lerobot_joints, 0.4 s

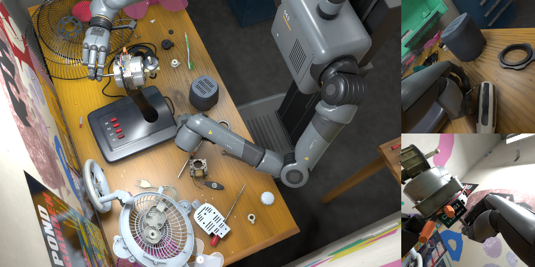R joints 59 42 -25 77 120 -44 -56, 729 -40 397, 40 71 -58, 15 57 81, 1, tips 17 39 123, 24 56 124, 6 57 124, -14 43 56. L joints 27 33 -38 101 74 -79 -57, 481 49 -1, 0 0 -100, 23 97 0, 4, tips 17 -32 107, 25 -61 109, 6 -44 75, -13 -40 67. Torso joints 595. Base. Camera 675 587 1384, -16 -35 -93, -94 33 4
{"right_j1.pos": 59.1, "right_j2.pos": 41.8, "right_j3.pos": -24.7, "right_j4.pos": 77.3, "right_j5.pos": 120.0, "right_j6.pos": -43.6, "right_j7.pos": -56.5, "right_grip.pos": 1, "right_thumb_x.pos": 17.1, "right_thumb_y.pos": 39.0, "right_thumb_z.pos": 122.8, "right_index_x.pos": 24.3, "right_index_y.pos": 55.6, "right_index_z.pos": 124.3, "right_middle_x.pos": 5.6, "right_middle_y.pos": 56.5, "right_middle_z.pos": 123.9, "right_ring_x.pos": -13.6, "right_ring_y.pos": 43.1, "right_ring_z.pos": 56.3, "left_j1.pos": 27.5, "left_j2.pos": 32.6, "left_j3.pos": -38.3, "left_j4.pos": 101.1, "left_j5.pos": 73.8, "left_j6.pos": -78.8, "left_j7.pos": -56.9, "left_grip.pos": 4, "left_thumb_x.pos": 17.0, "left_thumb_y.pos": -31.8, "left_thumb_z.pos": 107.2, "left_index_x.pos": 25.2, "left_index_y.pos": -61.1, "left_index_z.pos": 108.6, "left_middle_x.pos": 5.6, "left_middle_y.pos": -43.7, "left_middle_z.pos": 74.8, "left_ring_x.pos": -13.1, "left_ring_y.pos": -39.9, "left_ring_z.pos": 66.5, "t1.pos": 594.5, "forward.pos": 0.0, "left.pos": 0.0, "turn_left.pos": 0.0}

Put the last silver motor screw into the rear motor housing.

{"right_j1.pos": 59.0, "right_j2.pos": 42.1, "right_j3.pos": -24.8, "right_j4.pos": 77.7, "right_j5.pos": 120.0, "right_j6.pos": -43.4, "right_j7.pos": -56.0, "right_grip.pos": 0, "right_thumb_x.pos": 22.1, "right_thumb_y.pos": 66.2, "right_thumb_z.pos": 109.7, "right_index_x.pos": 23.3, "right_index_y.pos": 39.5, "right_index_z.pos": 117.0, "right_middle_x.pos": 5.6, "right_middle_y.pos": 43.4, "right_middle_z.pos": 117.6, "right_ring_x.pos": -13.5, "right_ring_y.pos": 43.1, "right_ring_z.pos": 56.2, "left_j1.pos": 27.7, "left_j2.pos": 31.5, "left_j3.pos": -39.4, "left_j4.pos": 101.6, "left_j5.pos": 72.6, "left_j6.pos": -78.3, "left_j7.pos": -55.3, "left_grip.pos": 5, "left_thumb_x.pos": 17.6, "left_thumb_y.pos": -31.0, "left_thumb_z.pos": 107.9, "left_index_x.pos": 25.2, "left_index_y.pos": -61.4, "left_index_z.pos": 108.9, "left_middle_x.pos": 5.6, "left_middle_y.pos": -43.7, "left_middle_z.pos": 74.2, "left_ring_x.pos": -13.2, "left_ring_y.pos": -39.8, "left_ring_z.pos": 66.5, "t1.pos": 594.5, "forward.pos": 0.0, "left.pos": 0.0, "turn_left.pos": 0.0}
